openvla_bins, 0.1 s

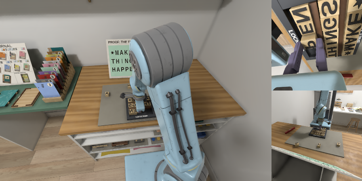R 17 94 683, 0 69 72, -11 -72 68, 29. Camera 620, 0 -69 -72

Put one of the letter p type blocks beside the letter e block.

127 129 131 128 128 128 0
